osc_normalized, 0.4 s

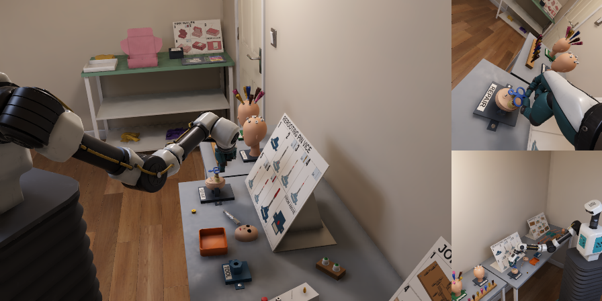R 643 -260 97, 4 3 -100, 86 50 5, 0, tips 18 37 105, 19 52 107, 6 45 63, -10 44 56, -22 41 51. Base. Camera -492 -878 778, 80 42 -42, 45 -89 -4

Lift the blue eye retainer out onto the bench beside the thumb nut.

[-0.266, -0.080, -0.012, 0.013, -0.008, 0.000, 1.00, 0.000, 0.000, 0.000, 0.000, 0.000, 0.000, 0.000, 0.000, 0.000, 0.000, 0.000, 0.000, 0.000, 0.000, 0.000, 0.000, 0.000, 0.000]
